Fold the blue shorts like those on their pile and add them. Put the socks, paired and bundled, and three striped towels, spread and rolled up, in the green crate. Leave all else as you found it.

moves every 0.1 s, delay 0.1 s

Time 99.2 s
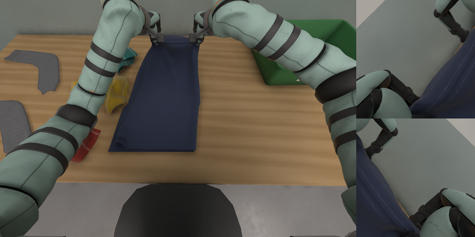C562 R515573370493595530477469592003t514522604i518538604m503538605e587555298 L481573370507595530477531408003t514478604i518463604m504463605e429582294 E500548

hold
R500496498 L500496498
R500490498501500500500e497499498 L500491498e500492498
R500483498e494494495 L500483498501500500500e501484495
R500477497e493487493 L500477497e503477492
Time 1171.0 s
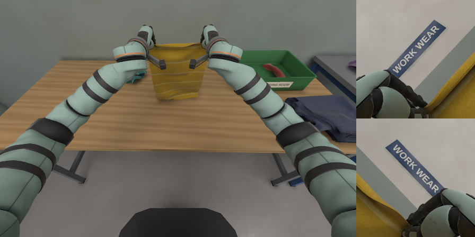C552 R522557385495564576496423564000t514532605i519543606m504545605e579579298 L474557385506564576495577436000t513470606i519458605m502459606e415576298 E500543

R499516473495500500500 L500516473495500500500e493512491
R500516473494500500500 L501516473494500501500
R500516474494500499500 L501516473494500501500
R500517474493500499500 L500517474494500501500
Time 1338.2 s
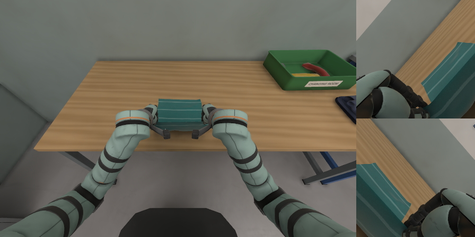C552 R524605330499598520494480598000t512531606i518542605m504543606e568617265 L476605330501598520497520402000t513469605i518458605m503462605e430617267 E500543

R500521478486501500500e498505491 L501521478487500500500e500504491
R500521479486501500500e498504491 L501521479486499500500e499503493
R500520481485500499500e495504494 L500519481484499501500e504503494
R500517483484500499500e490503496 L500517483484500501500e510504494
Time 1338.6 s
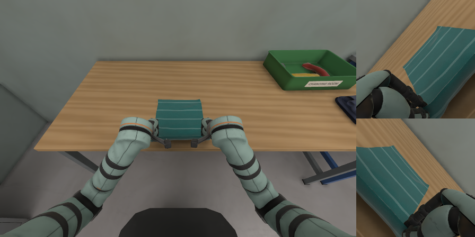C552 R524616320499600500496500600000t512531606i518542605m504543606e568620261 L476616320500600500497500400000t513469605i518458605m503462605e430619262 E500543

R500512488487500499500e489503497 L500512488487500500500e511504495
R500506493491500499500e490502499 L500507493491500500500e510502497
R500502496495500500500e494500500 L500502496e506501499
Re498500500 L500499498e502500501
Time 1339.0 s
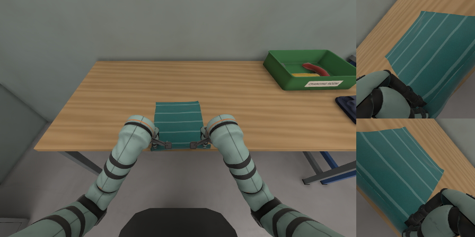C552 R524622314501598481496519598000t512531606i518542605m504543606e564621259 L476622314500598481497481402000t513468605i518458606m503462605e434620260 E500543

Le500499502
hold
Re503498503 L500499499499500500500e497498504
R499499500497500499500e514492514 L501499500496500500500e484491516
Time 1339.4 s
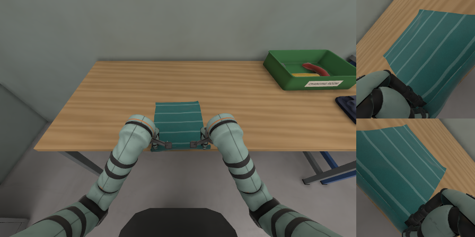C552 R524622314501598479495521598000t512531606i518542605m504543606e564621259 L476622314500598480497480402000t513468605i518458606m503462605e434621260 E500543

R499499501492500499500e524484526 L500499501492500500500e472481530
R501500503488500499500e530476534 L499500503488500501500e471475535
R501500505486500500500e530471537 L499501505485500501500
R501501506485500500500e524470534 L499501505484499500500e480472532
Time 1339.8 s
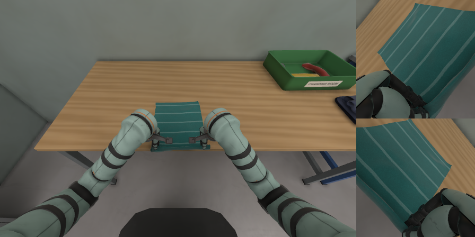C552 R524622314502596472496528596000t512531606i518542605m504543606e573615269 L476622314499596472497472404000t513468605i518458605m503462605e425614270 E500543

R501502506484500499500e516472529 L499501505484499500500e485473527
R500503506484501500500e508476523 L499503507484500500500e493477522
R500505508484501500500e502481519 L499505508484500499500e498482518
R500506509485500500500e498484517 L500506508485500499500e501485515
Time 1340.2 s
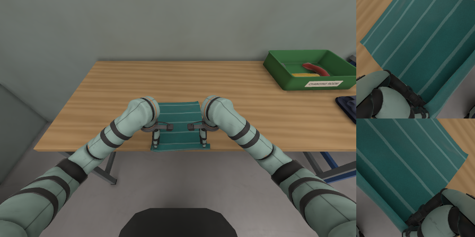C552 R524624316503585448497552585000t512531606i518542605m504543606e581603281 L476624316498585447499447415000t513468605i518458606m503462605e418602282 E500543

R500507509487500500500e497486514 L500507509486500500500e504487514
R500507509489500500500e495488512 L499507510489499500500e505488512
R500507509491500500500e494490510 L500507509491499500500e505490509
R500505506493500500500e495492508 L500506506494500500500e505493507
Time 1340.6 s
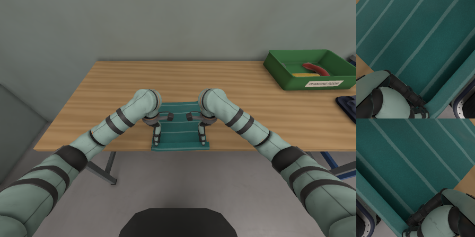C552 R524627320504574432497568574000t512531606i518542605m504543606e580596288 L476627319498573431499431427000t513468605i518458606m503462605e419596288 E500543

R500503504496500500500e496495505 L500503503496500500500e504495505
R500501502e498498502 L499501501e502498502
hold
L500498499
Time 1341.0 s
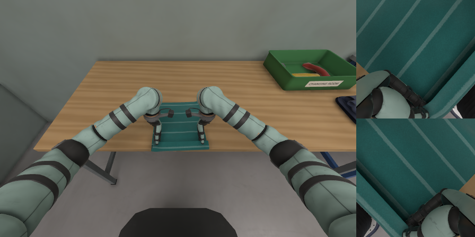C552 R524629323504567426497574567000t512531606i518542605m504543606e578593290 L476630322498566425499425434000t513468605i518458606m503462605e421593291 E500543

hold
hold
R500498498508500501500t504529487m500490494e506503495 L500497499508501499500t502474488i497518491e493500498
R501497496515500501500t502519492i499491496m500497497 L501496498516501499500t501484493i498509496m501499499
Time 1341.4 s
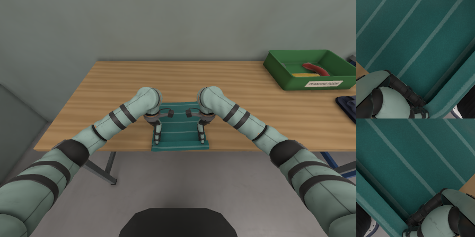C552 R524629323504567426497574567000t512531606i518542605m504543606e578593290 L476630322498566425499425434000t513468605i518458606m503462605e421593291 E500543

R500496496517499501500t501498498i500510501m500512500e511509488 L501496498517501499500t500503499i500491500m500485501
R500497499517499502500t501484499i500522500m501518500 L500497499516501499500t499517500i500480501m499474501
R500498501515499502500t500480499i500522500m501522499 L500497500516502499500t500521500i500477499m501478500
R499498501514499501500t500482500i499518499m500515499 L501498500515502499500i500482499m501483499
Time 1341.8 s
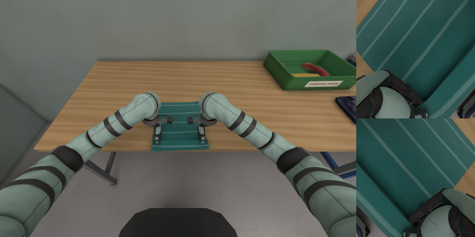C552 R524629323503583445495555583009t513530604i518549606m503552606e583597285 L476629323498583444497444417007t513470604i518451606m502450606e416597287 E500543

R499498500514499501500t500492499i499507499m500507499 L500498501514501499500t500508500i500492499m501493500
R500498500513499501500t500498500 L500498501513501499500i500498500m500497500
R500498501512499501500 L500498500513501500500
R500499501512499501500 L501499500512501500500i500501500
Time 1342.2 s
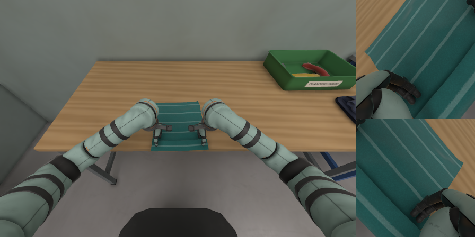C552 R524629324502593463493537593040t513513604i517566605m503566605e585601280 L476629324499593463494463407041t513487605i518434605m503434605e414601281 E500543

R500500501511499500500 L501500501511501499500
R499500501510499500500 L500499501510500499500
R499500501509500501500 L500500501509500500500
R500500501508500501500 L500501501508501500500
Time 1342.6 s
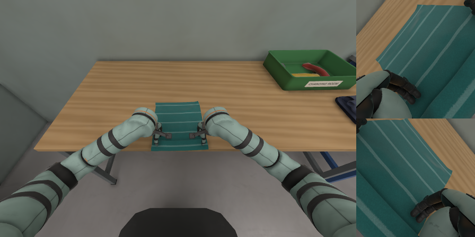C552 R524630326502598479491521597040t513513605i517566605m503566605e586604276 L477629326499598479493479402040t513487605i518434605m503434605e413604277 E500543

R500502501507499500500 L500502501507501499500
R500503500506499500500 L500502501507500499500
R500501500504500501500e500505494 L500502500504500500500
Re499503497
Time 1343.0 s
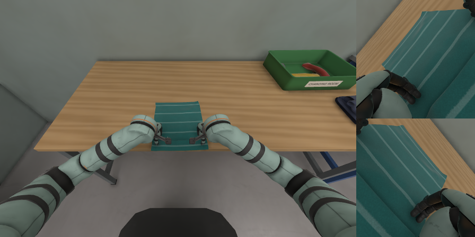C552 R524631327501599490490510599040t513513605i517566605m503566605e588606273 L477631327500600491492491401040t513487605i518434605m503434605e411606275 E500543

R500499499
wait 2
L500498499
hold
R500500499 L500500499
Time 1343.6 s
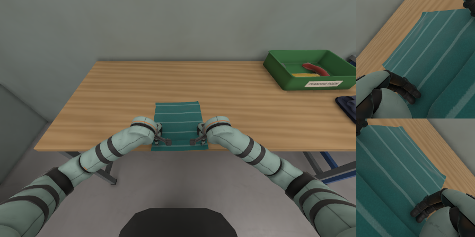C552 R524631327500600491491509599040t513513605i517566605m503566605e588607272 L477631327500600491492491401040t513487605i518434605m503434605e411606275 E500543

R500501498 L500502498
R500501496 L500501497
R500499495 L500500497
R500499495 L500499497
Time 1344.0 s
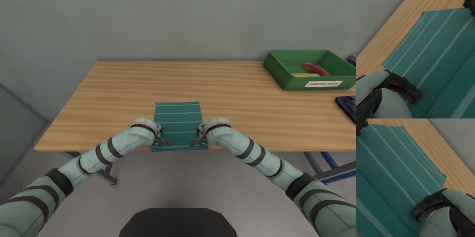C552 R524632326500600491491509599040t513513605i517566605m503566605e588607271 L477632326500600491492491401040t513487605i518434605m503434605e411606274 E500543

R500499495 L500499497
hold
R500499498
hold
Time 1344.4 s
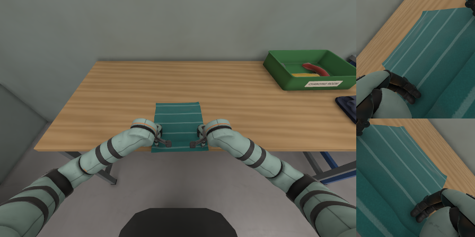C552 R524632325500600491491509599040t513513605i517566605m503566605e588608271 L477632326500600492492492401040t513487605i518434605m503434605e411606274 E500543

hold
Rt500499500m500500501 L502496500t500503500i500497500m501498500
L505492502501501500500t500504500i500495500m501496500
L507487503i500496500m500496500
L509485503501502500500
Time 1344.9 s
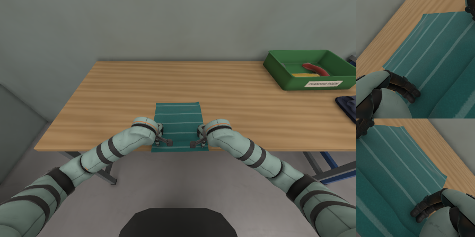C552 R524632325500600491491509599040t513513605i517566605m503566605e589608271 L478630327500600492491492401046t513490605i518431605m504432605e412606275 E500543

L510484502502503500500
L509484500503502500500
L505487496507501499500
L502491491512501498500
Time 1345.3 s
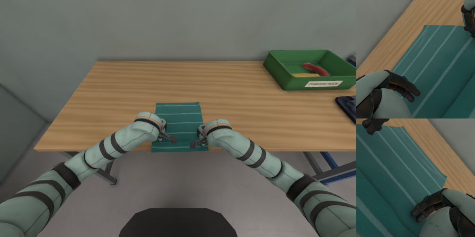C552 R524632325500600491491509599041t513513605i517566605m503566606e588608270 L482624327500600496488496401048t513491605i518430605m503430605e415605278 E500543

L500495485514501498500
L500497481514500498500
L500498479514500498500
Rm501500500 L499498479514500499500
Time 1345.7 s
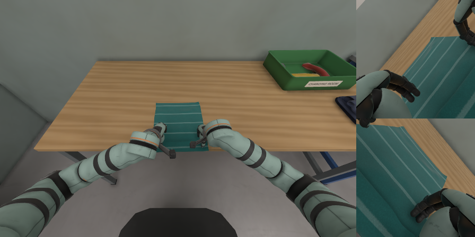C552 R524632325500600491491509599041t513513605i517566605m503566606e589608271 L482622323502599514488515402048t513491605i518430605m503430605e411607273 E500543

L500499482515500499500
L500501485515500498500
L500508489514500498500
L500514492512500498500e488497493
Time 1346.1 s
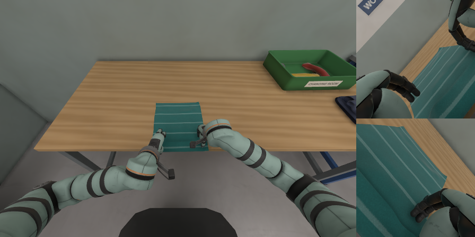C552 R524632325500600491491509599041t513513605i517566605m504566605e588608271 L482622315505592539489539409048t513491605i518430605m503430605e406610266 E500543

Rm499500499 L499517494510500499500e490497496
L499517496509500499500
L500513497506501499500
Rt500501500 L500508498504501500500
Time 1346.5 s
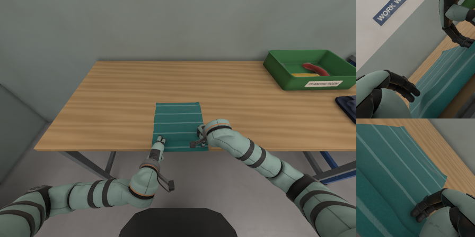C552 R524632325500600491491509599041t513513605i517566605m503566605e589608271 L482630314507585552489552416048t513491605i518430605m503430605e403609262 E500543

Rm500500501 L500504499502500500500
hold
hold
hold
L500500502
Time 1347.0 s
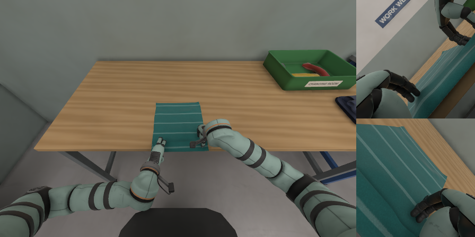C552 R524632325500600491491509599040t513513605i517566605m503566605e588608271 L482631314507584554489555417048t513491605i518430605m503430605e402609262 E500543

L499502506
L499501508
L500499508
L500497508
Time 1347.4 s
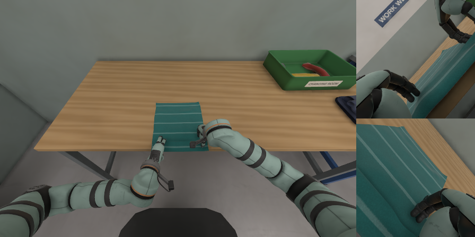C552 R524632325500600491491509599040t513513605i517566605m503565605e589608271 L482632316507584554489554417048t513491605i518430605m503430605e402609263 E500543

L500495507
L500493504
Rt500499500 L500492502e501497505
L500491502e500497506
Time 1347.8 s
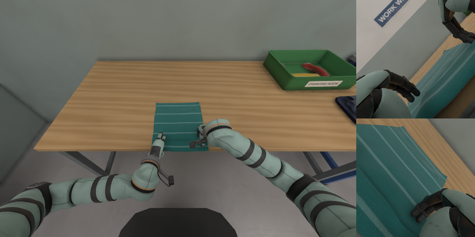C552 R524632325500600491491509599040t513513605i517566605m503565605e588608271 L482631319507584554489554417048t513491605i518430605m503430605e402608264 E500543

L500490502e501498505
Rt500501500m501501500 L500491504e501498504
Rt500501500 L500494505e501497504
L500496503e501498503
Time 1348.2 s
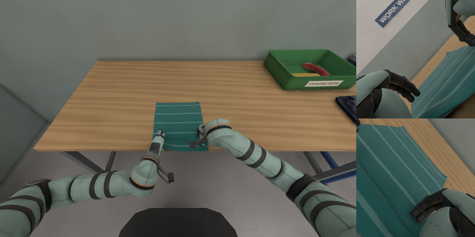C552 R524632325500600491491509599040t513513605i517566605m503565605e588607271 L482627321507584554489554417048t513491605i518430605m503430605e402607266 E500543

Le501499502
hold
Rm499500500
L500499499t500497500i500503500m500503500
Rt500499500 L500500498t500494500i500505500m500505500
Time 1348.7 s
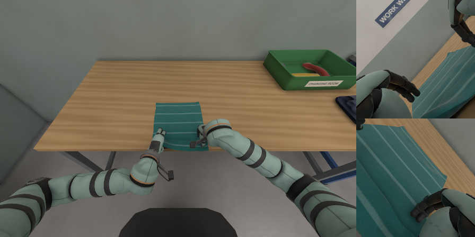C552 R524632325500600491491509599040t513513605i517566605m504566605e589608271 L482627322507584554489554417048t513491605i518430605m503430605e402606267 E500543

L500500497i500505500
L500500497i500505500m500505500
L500501497t500496500i500505500m500505500
L500501497t500496500i500505500m500505500
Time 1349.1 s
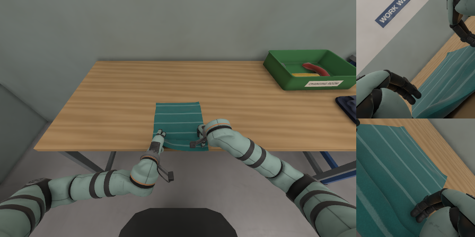C552 R524632325500600491491509599041t513513605i517566605m503566605e588608271 L482627321507584554489555417037t513485605i518436605m503436605e402606266 E500543

Rm500500501 L500501497500499500500t500496500i500505500m500505500
Rt500501500 L500500497t500495500i500505500m500505500
L500500497t500495500i500505500m500505500
L500500497t500495500i500505500m500505500
